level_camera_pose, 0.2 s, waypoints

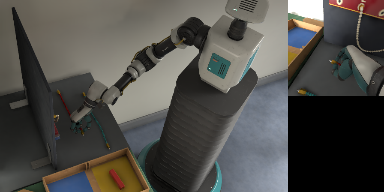R -82 1616 1065, 17 90 -39, -93 1 -37, 2, tips 17 33 107, 19 57 108, 7 45 63, -10 41 57, -22 41 52. Base. Camera 1681, 10 77 63, 99 -13 0
R479904516517590461407501463002t500500500i500500500m500500500r500500500l500500500 B500500500

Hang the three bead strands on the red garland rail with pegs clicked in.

R478888514511590459403501477000t501509495i502491495r500501499l500500499
